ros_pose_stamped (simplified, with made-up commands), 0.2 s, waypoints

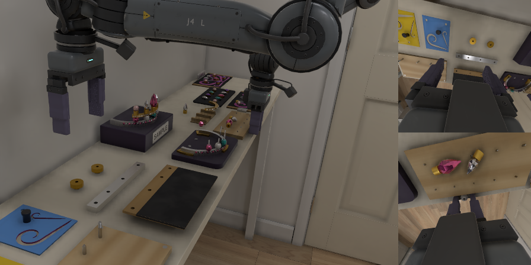R 186 -246 835, 0 0 -100, 0 -100 0, 26. L 426 269 991, 0 0 -100, 0 -100 0, 94. Base. Camera 29 817 1247, 27 -88 -38, -94 -33 8
right_pose: {position: {x: 0.1858, y: -0.2458, z: 0.8346}, orientation: {x: 1.000, y: -0.001, z: 0.001, w: 0.001}}
right_gripper: {position: 0.0263}
left_pose: {position: {x: 0.4261, y: 0.2693, z: 0.9912}, orientation: {x: -1.000, y: 0.000, z: 0.000, w: 0.000}}
left_gripper: {position: 0.0940}
base: {forward: 0.0000, left: 0.0000, turn_left: 0.000}

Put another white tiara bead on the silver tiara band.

right_pose: {position: {x: 0.1861, y: -0.2459, z: 0.8348}, orientation: {x: 1.000, y: -0.001, z: 0.002, w: 0.001}}
right_gripper: {position: 0.0003}
left_pose: {position: {x: 0.4262, y: 0.2691, z: 0.9912}, orientation: {x: -1.000, y: 0.000, z: 0.000, w: 0.000}}
